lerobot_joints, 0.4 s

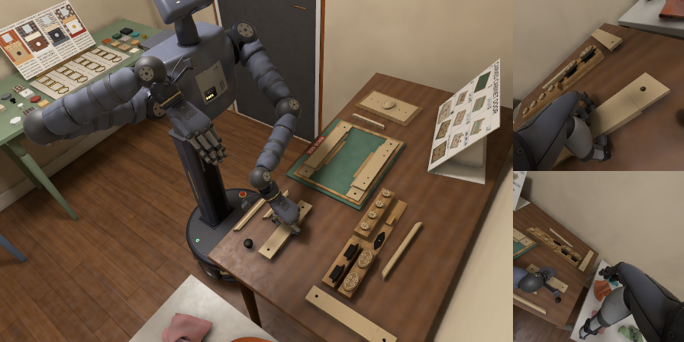R joints -5 110 43 126 102 -81 48, 401 -300 451, 0 0 -100, 100 0 0, 96, tips 15 -12 123, 21 106 124, 4 106 125, -13 107 122, -28 104 102. L joints 55 -10 -86 65 18 -77 82, 531 -160 5, 0 0 -100, -100 0 0, 27, tips 17 -18 108, 17 -77 108, 6 -43 66, -10 -40 59, -21 -40 54. Torso joints 768. Base. Camera 973 -697 1052, -49 48 -72, 78 62 -11
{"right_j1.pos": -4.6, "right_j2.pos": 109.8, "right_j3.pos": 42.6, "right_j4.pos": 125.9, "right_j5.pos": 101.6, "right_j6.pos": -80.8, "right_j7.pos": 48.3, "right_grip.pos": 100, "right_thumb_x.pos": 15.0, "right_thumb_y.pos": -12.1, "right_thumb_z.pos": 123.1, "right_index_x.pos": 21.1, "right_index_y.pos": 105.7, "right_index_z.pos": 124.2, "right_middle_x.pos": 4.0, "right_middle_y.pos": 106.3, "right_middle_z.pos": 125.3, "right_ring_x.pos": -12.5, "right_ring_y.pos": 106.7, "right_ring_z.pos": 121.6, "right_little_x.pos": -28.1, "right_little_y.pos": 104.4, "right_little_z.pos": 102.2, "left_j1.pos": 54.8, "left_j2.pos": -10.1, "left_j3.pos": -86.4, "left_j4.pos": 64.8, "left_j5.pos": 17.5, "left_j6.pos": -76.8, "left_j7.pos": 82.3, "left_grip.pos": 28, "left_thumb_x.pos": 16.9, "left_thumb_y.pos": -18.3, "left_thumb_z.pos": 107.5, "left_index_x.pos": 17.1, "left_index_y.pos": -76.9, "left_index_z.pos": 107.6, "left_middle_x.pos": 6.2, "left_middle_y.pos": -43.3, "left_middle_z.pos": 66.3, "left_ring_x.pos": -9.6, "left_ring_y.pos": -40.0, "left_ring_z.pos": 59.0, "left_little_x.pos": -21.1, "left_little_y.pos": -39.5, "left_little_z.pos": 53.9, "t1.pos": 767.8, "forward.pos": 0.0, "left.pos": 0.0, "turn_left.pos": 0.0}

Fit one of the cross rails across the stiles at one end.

{"right_j1.pos": -4.7, "right_j2.pos": 110.0, "right_j3.pos": 42.6, "right_j4.pos": 126.0, "right_j5.pos": 101.6, "right_j6.pos": -80.7, "right_j7.pos": 48.5, "right_grip.pos": 100, "right_thumb_x.pos": 14.9, "right_thumb_y.pos": -12.0, "right_thumb_z.pos": 123.1, "right_index_x.pos": 21.1, "right_index_y.pos": 105.6, "right_index_z.pos": 124.3, "right_middle_x.pos": 3.9, "right_middle_y.pos": 106.3, "right_middle_z.pos": 125.3, "right_ring_x.pos": -12.6, "right_ring_y.pos": 106.7, "right_ring_z.pos": 121.6, "right_little_x.pos": -28.2, "right_little_y.pos": 104.3, "right_little_z.pos": 102.2, "left_j1.pos": 58.6, "left_j2.pos": -4.2, "left_j3.pos": -84.5, "left_j4.pos": 75.6, "left_j5.pos": 21.7, "left_j6.pos": -79.4, "left_j7.pos": 77.0, "left_grip.pos": 12, "left_thumb_x.pos": 17.2, "left_thumb_y.pos": -34.6, "left_thumb_z.pos": 102.1, "left_index_x.pos": 18.8, "left_index_y.pos": -60.6, "left_index_z.pos": 101.9, "left_middle_x.pos": 6.2, "left_middle_y.pos": -44.3, "left_middle_z.pos": 62.9, "left_ring_x.pos": -10.1, "left_ring_y.pos": -41.3, "left_ring_z.pos": 56.8, "left_little_x.pos": -21.4, "left_little_y.pos": -41.3, "left_little_z.pos": 50.8, "t1.pos": 768.5, "forward.pos": -0.1, "left.pos": 0.0, "turn_left.pos": 0.0}
